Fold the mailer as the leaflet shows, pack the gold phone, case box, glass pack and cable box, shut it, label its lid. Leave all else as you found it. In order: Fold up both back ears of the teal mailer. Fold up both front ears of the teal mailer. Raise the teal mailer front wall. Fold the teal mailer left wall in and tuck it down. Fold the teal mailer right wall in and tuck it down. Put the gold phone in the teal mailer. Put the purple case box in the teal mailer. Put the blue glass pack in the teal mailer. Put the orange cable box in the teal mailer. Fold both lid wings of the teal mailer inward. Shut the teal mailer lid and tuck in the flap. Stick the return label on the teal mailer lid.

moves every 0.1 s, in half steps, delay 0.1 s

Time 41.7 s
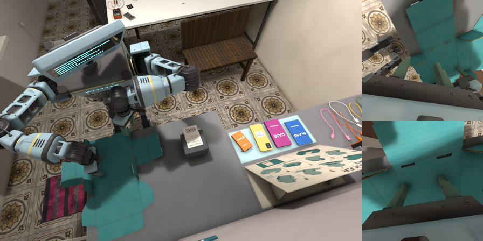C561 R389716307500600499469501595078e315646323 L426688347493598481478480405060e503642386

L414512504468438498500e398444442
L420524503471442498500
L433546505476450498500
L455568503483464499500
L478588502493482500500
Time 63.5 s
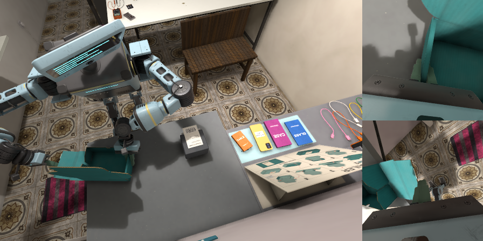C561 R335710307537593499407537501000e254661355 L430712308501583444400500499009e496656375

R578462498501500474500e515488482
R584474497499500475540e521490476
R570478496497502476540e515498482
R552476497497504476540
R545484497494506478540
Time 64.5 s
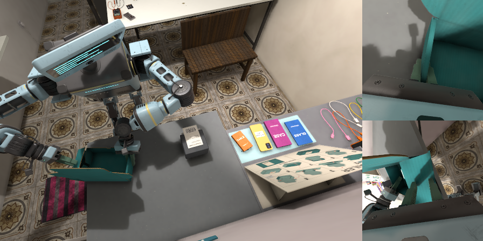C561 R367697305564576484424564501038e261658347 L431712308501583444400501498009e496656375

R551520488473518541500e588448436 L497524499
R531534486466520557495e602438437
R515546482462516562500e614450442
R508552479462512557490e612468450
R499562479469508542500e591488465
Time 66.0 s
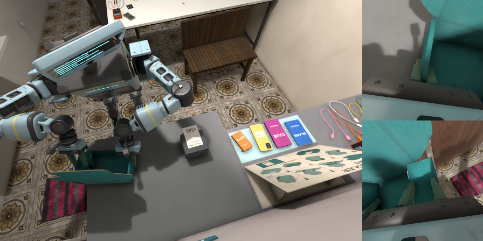C561 R375697302510579440401513500041e293639330 L432712307504583445400501494009e496656375

hold
hold
R493508497502494511483 L497514499
R488508495501490518496 L497520499
R481510495
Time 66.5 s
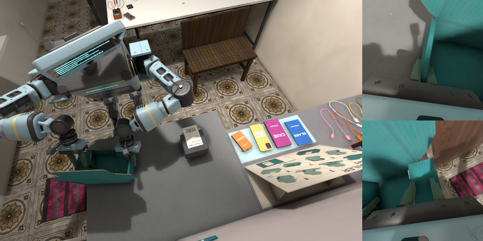C561 R375696302509580440400509497030e293638330 L432712307504583445400501495009e496656375

R475514496501498506525
R477514497 L502522499500502500500
R484514496503500501515
R485516498504502495500
R493516497503500486500
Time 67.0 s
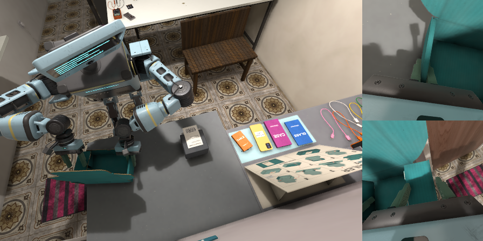C561 R370697302510580440400509495066e289639331 L432712307503583445400501495009e496656375

R498520497503500477500
R498522497504500467500e450536518
R501522497504500460500e443538525
R502522496503502461500e449542523
R501516497503502477500e469532514
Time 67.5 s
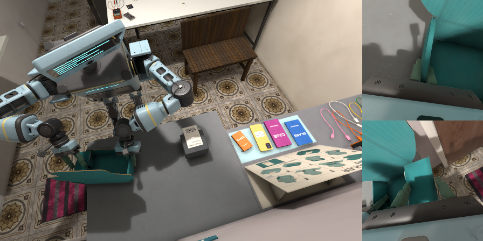C561 R370699302534574441408539495066e277647336 L432712307504583445400501495009e496656375

hold
hold
R500510496502500503500
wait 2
R511508498501502502490
R522508498503502501484
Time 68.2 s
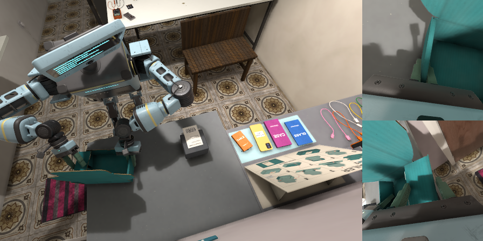C561 R371700302539571442411546496066e272651338 L432712307504583445400501495009e496656375

R533510497503500501500
R539512495502500503495 L500522500
R526514494501500521500
R508512493499500538497e568460474
R499514494499500545500
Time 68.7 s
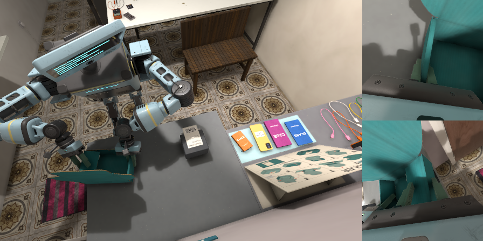C561 R378701302535573442409541496047e281649332 L432712307504583445400501495009e496656375

R496516493498502540500
R496514493499502526500
hold
hold
hold
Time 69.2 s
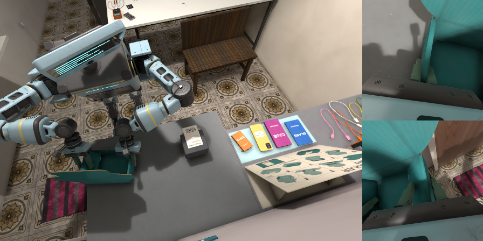C561 R378703302514579441401515496044e294642328 L432712307504583445400501495009e496656375

R494520494499500514492
R490536492499500526480
R487540489503500524500
R482536490505502516480
R483530491
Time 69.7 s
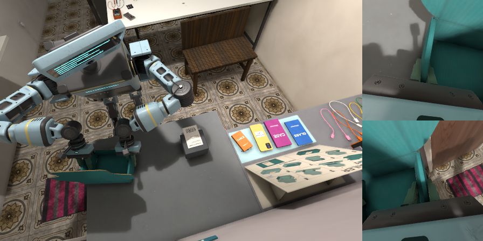C561 R377708301505580441400503495025e299642326 L432712307504583445400501495009e496656375

R482532492
hold
R483534491503502510500
hold
hold
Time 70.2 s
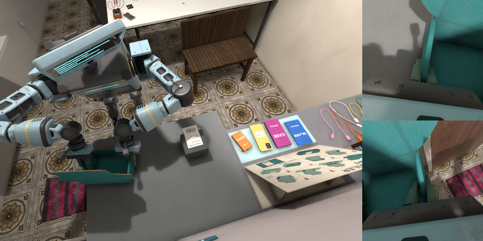C561 R376708301505580441400503495018e298643326 L432712307504583445400501495009e495656375

hold
hold
hold
R487534494503502510510
R489534493503502510507
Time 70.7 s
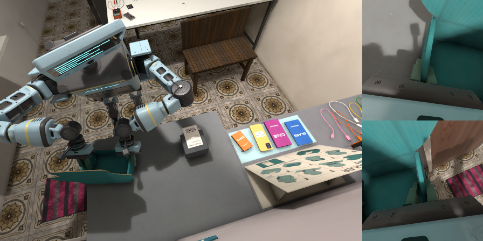C561 R376708301505580441400503495021e298643326 L432712307503583445400501495009e495656375

R496522493
R494516494502502508481
R490514494
R484512493
R487514494
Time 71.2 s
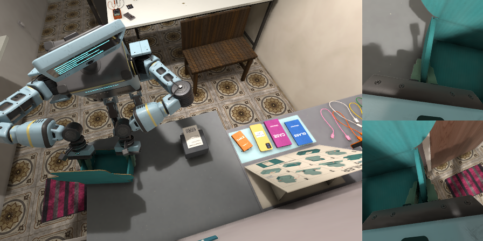C561 R375710301504581441400502495016e299644326 L432712307503583445400501495009e495656375

hold
hold
R492510495494502506496
R495506496487502505500
R498506497489502504500
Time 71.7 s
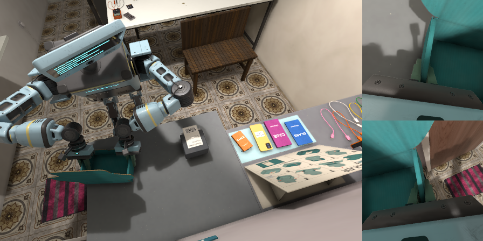C561 R375710301504580440400501495011e299644326 L432712307503583445400501495009e496656375

hold
hold
hold
hold
R496520498 L503518501
R493532497 L503516501
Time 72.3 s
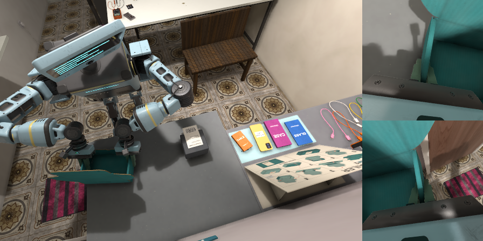C561 R375710301502578437400499496009e300643326 L432712307503583445400501495009e496656375

R492544495498502501500e506516494
R492554495
R492552495
hold
R491550493
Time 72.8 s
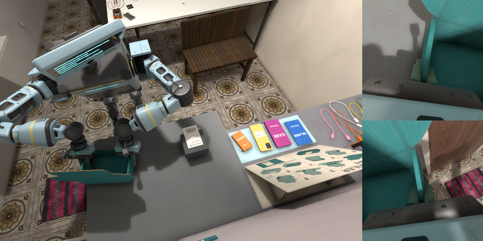C561 R375711301503577437400500495010e300644326 L432712307503583445400501495009e495656375

hold
R491546493 L503514498
R493530497499502503500 L502510499500504500500
R497514499502502503500 L503506501
R513510502 L517504501500506500500
R531508500 L534504503
R552508502 L556504504
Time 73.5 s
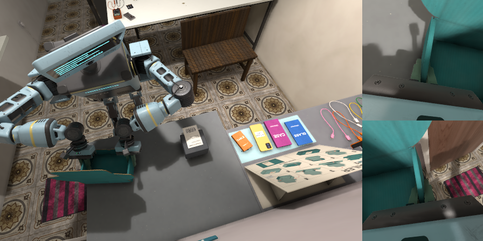C561 R376711301502579438400499496010e301643325 L433712307503583445400500496009e497656376

R567508502498502501500 L573504506
R575508504 L579504504500504500500
R575508504497502502500 L579504504
R574508503e582504498 L579504507
R574508503498502501500e581502503 L579504507
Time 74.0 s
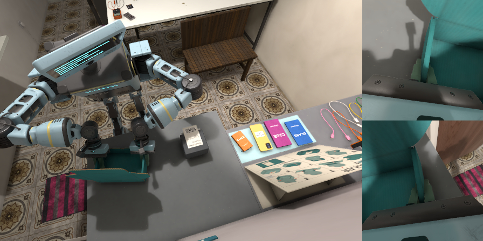C561 R393712303501579438400499497009e320644323 L451712308501583445400500497009e508658387

R574508503 L579504504500504500500
R572508504 L576504503e529498548
R558508500 L565504503e521496539
R539508500497500502523 L546504503500502500523e514500527
R518506499 L524502502e510508517
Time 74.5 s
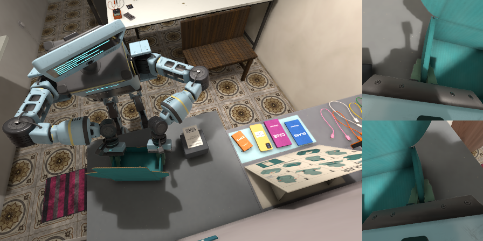C561 R413712305501579438400500498009e339645324 L470712310501583445400500498009e516658400

R506498499498500501500 L510494501e505498509
R498464508507500500500e500500500 L503460505504500500500e500480504
R498424520518500499500e482460506 L502418508511500498500
R494408534535500500500 L503400517525500499500
R494412541545500501500 L502406520532500499500
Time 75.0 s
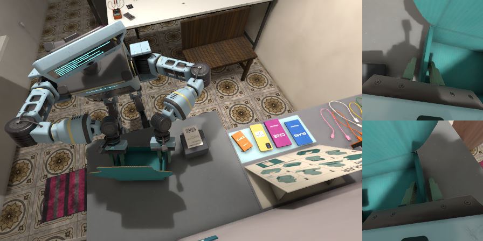C561 R415704307500583444400499498032e340643325 L474703311501586448400500499032e517653402

R496448525532498499500 L500444512523500500500
R500482507 L499482503
hold
L500500500500500500500
hold
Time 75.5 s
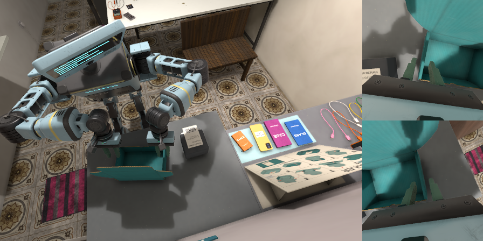C561 R414691313500593463400499498032e337638326 L473690314500593463400500499032e514646399

hold
R500502500 L500502500
R498502501 L499502503
R498502501501500502500
L500500500
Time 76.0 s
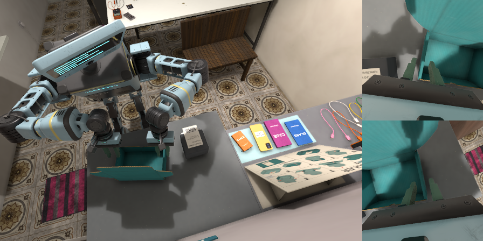C561 R414692313500593463400499498032e337638326 L473690314500593463400500499032e514646399

hold
hold
B500501500
B500504498
B500508496
B500512493
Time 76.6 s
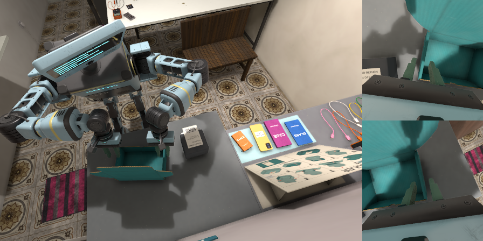C561 R414692313500593463400499498032e337638326 L473690314500593463400500499032e514646399

B500515491
B500519490
B500523488
B501526486
B501529484
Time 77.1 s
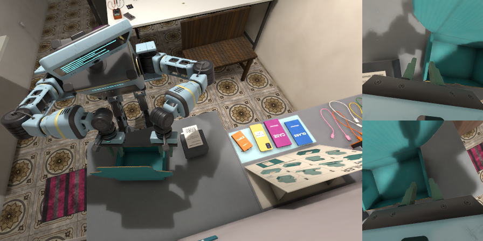C561 R419692314498593463400499501032e342638330 L478690313499593463400500503032e521646396

B500531483
B500533482
B501535481
B501537480
B501538479
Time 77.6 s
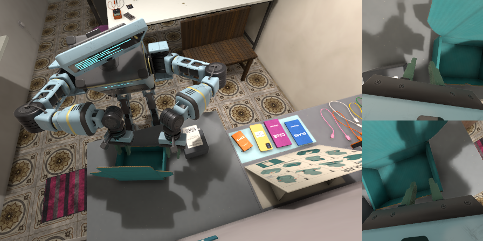C561 R427692316496593464400499508032e352638337 L486690311497593463400500509032e535646391

B501538479
R500500500 B501538480
B500537480
B500536480
B501536480
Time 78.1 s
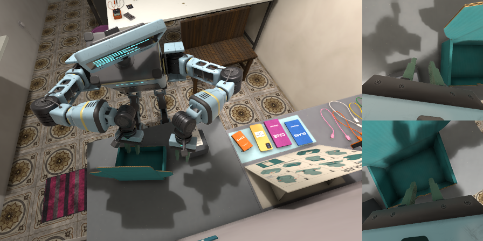C561 R438692317493593464401499516032e364638344 L496690308494593463401500517032e551646384

B501534481
B501532483
B500529484
B500527485
B500524487
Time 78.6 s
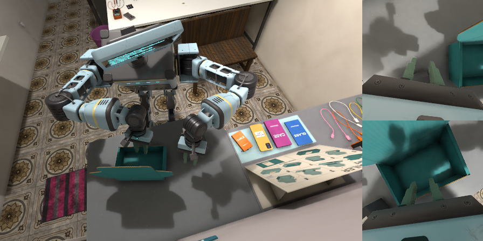C561 R447692318490593465403499523032e375638350 L504690304491593464403500524032e564646376

B500521489
B500517491
B500513493
B500509495
B500505497
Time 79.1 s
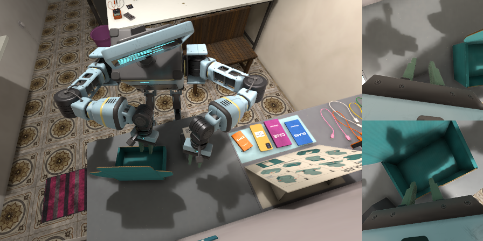C561 R452692318489593465404499526032e382638353 L509690302490593464404500528032e572646372

hold
hold
R459490494517528478500 L531498517511462510540
R420478487533558455500 L565496531522422517540
R403472481540568446500 L574494538526410520540
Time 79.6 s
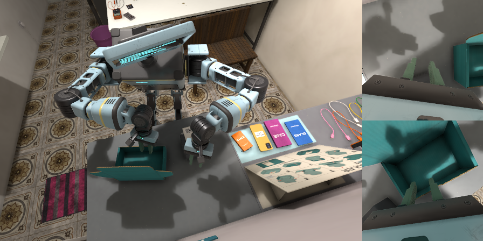C561 R450691317492595470406503535032e378639353 L512690303491594466402496517032e574646372

R403472481542568445500 L572494539527408521540e530496535
R407470481542568445500 L575494539525408522527
R409468480540568446500 L574494538525408522500
R409466475541568448500 L572496539527408521500
R412464473544568448518 L571496537527408521500
